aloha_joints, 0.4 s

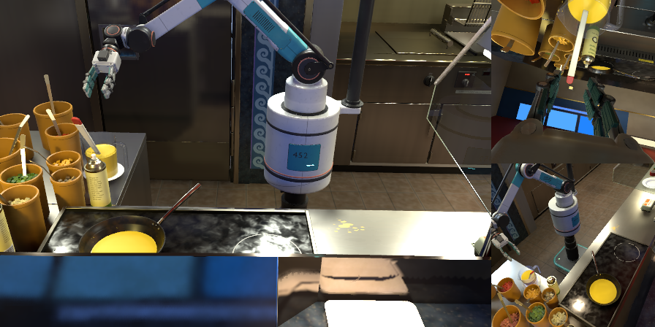R joints 95 48 123 60 88 91, 187 -760 264, 86 -11 -50, 13 99 0, 54. Torso joints 243. Camera 1717 -261 862, -87 2 -50, 0 100 3
[1.652, 0.839, 2.151, 1.044, 1.529, 1.596, 0.45, 0.243]

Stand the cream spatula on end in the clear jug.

done
